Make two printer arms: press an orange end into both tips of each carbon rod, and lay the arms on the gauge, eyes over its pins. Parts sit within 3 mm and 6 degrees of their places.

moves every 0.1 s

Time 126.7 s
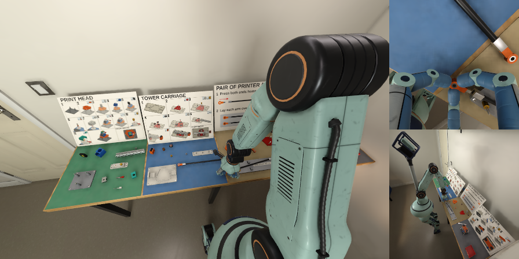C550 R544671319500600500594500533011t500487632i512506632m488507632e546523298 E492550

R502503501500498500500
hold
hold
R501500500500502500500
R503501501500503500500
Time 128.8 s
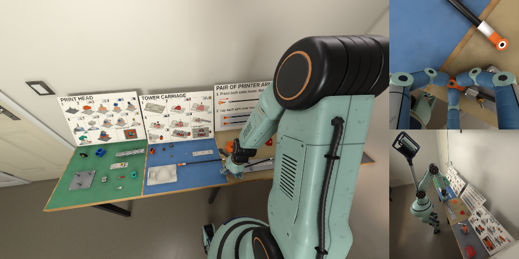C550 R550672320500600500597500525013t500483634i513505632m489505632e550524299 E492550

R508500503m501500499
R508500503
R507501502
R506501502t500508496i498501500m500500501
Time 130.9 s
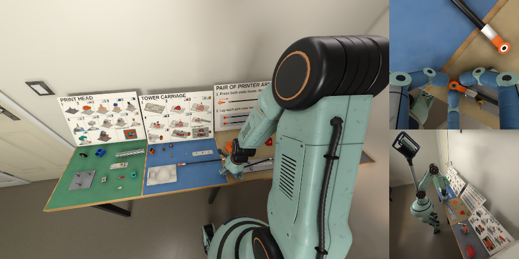C550 R549672320500600500596500530019t500483632i515509633m485508632e549524299 E492550

Rm498502501
Rt500499501
Ri499500500
Rm500501500
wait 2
R500493500
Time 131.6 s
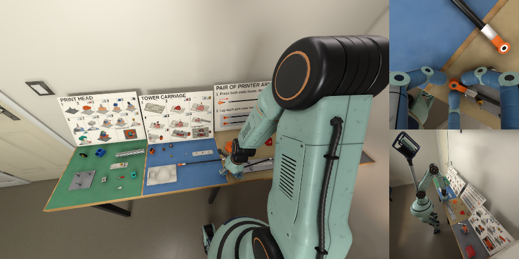C550 R549671320500600500596500530025t500479633i517510633m483510632e549524299 E492550

R502485500500498500500
R514476503500487500500
R527472508500476500500
R540478512500467500500
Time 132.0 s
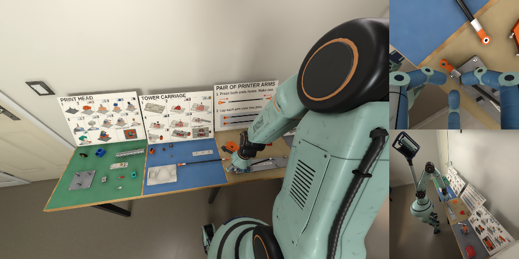C550 R557661322500600500585500552025t500479633i517510633m483510632e552518290 E492550

R549487514500461499500
R553492516500459499500
R553496515500458499500
R553500515500458499500
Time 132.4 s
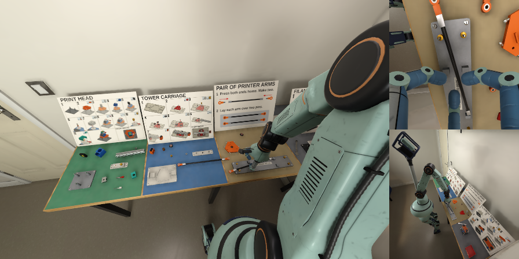C550 R579658329499600501540500592025t500479633i517510633m483510632e562518289 E492550

R553502515500458499500
R553506516500458498500
R550510515500460498500
R536515511500470499500
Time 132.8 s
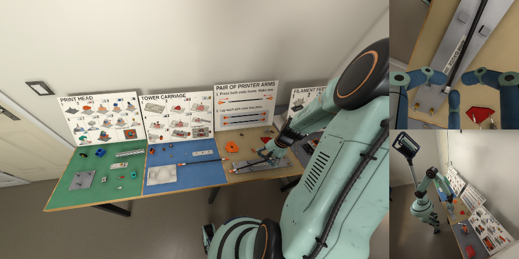C550 R599660334499600500487500599025t500479633i517510633m483510632e574524294 E492550

R522516506500481499500
R509511503500491499500
R502504501
R500501500
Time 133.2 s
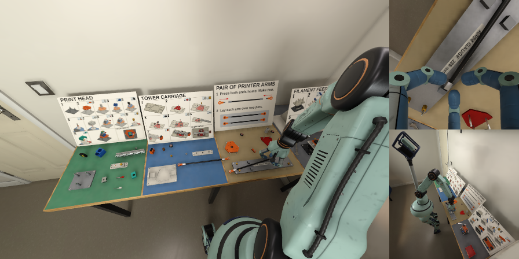C550 R605665336499600500470500595025t500479633i517510633m483510632e578528298 E492550

hold
R500502501
R498508503
R497515506
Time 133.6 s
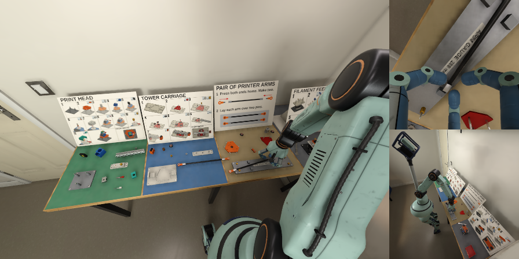C550 R604667337500600500470500596025t500479633i517510633m483510632e578529299 E492550

R498515505
R499513502
R500509500
R500506499
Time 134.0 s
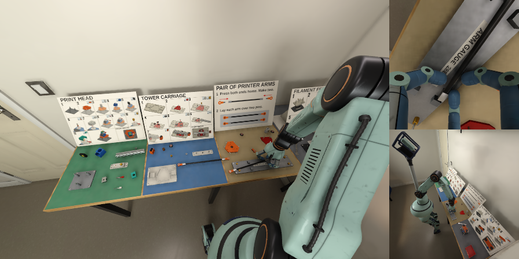C550 R604672338500600500470500596025t500479633i517510633m483510632e580533303 E492550

R500503500
Ri501500500
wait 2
Rt500504501i497497501m504498501
hold
Rt500504500i496498500m504498500
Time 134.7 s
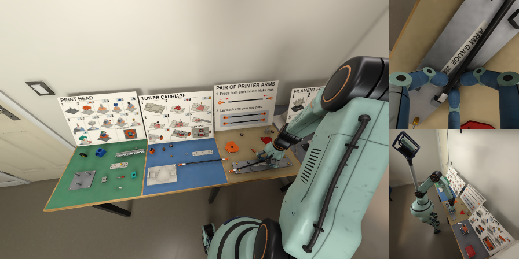C550 R604672338500600500470500596018t500483632i515508632m485509632e580533303 E492550

Rt500504500i496498500m504497500
Ri496498500m504497500
Rt500503501i496498501
Rt500498501i496498501m504498501
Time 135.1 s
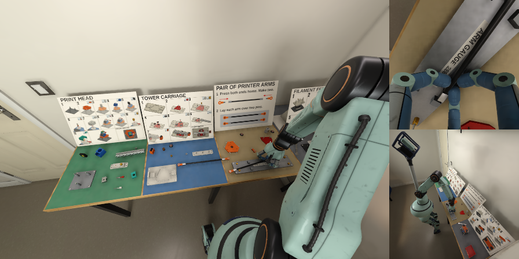C550 R604672338500600500470500596010t500486632i511507632m489507632e580533303 E492550

Ri496497500m504497500
Ri496497500m504497500
Ri496497500m504497500
Ri496497500m504497500
